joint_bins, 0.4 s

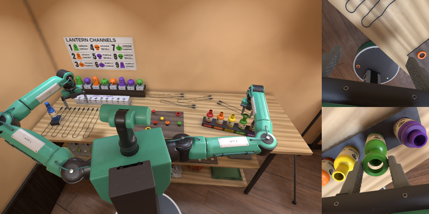R joints 85 104 -75 80 -91 101 -156, 314 -811 167, -1 1 -100, -75 -66 0, 43. L joints 126 52 -107 98 -66 99 -118, 558 308 303, 0 0 -100, 29 -96 0, 110. Torso joints 554. Base. Camera -415 -48 1010, 74 -15 -65, -22 -97 -2

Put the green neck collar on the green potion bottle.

126 129 124 129 130 123 128 76 128 128 128 128 128 128 128 255 128 128 128 128
